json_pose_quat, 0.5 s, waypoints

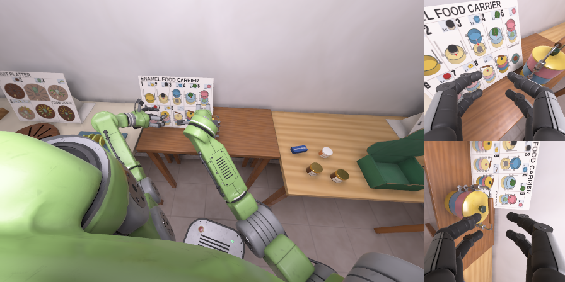R 513 200 276, 73 26 -63, 59 21 78, 44, tips 18 -30 147, 18 30 147, -18 29 147, -18 -30 147. L 516 443 195, 77 -28 -57, -34 -94 -1, 43, tips 19 30 147, 18 -30 147, -18 -30 147, -18 29 147. Base. Camera 98 24 775, 52 17 -84, 32 -95 0
{"right": {"position": [0.513, 0.200, 0.276], "rotation": [0.250, 0.520, 0.737, 0.352], "gripper": 0.044, "thumb": [0.018, -0.030, 0.147], "index": [0.018, 0.030, 0.147], "middle": [-0.018, 0.029, 0.147], "ring": [-0.018, -0.030, 0.147]}, "left": {"position": [0.516, 0.443, 0.195], "rotation": [0.078, 0.872, -0.155, 0.457], "gripper": 0.043, "thumb": [0.019, 0.030, 0.147], "index": [0.018, -0.030, 0.147], "middle": [-0.018, -0.030, 0.147], "ring": [-0.018, 0.029, 0.147]}, "base": [0.000, 0.000, 0.000]}

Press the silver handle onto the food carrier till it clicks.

{"right": {"position": [0.502, 0.197, 0.294], "rotation": [0.250, 0.521, 0.738, 0.347], "thumb": [0.018, -0.030, 0.146], "index": [0.018, 0.029, 0.147]}, "left": {"rotation": [0.080, 0.874, -0.155, 0.454], "gripper": 0.044, "middle": [-0.018, -0.031, 0.147], "ring": [-0.018, 0.030, 0.147]}}
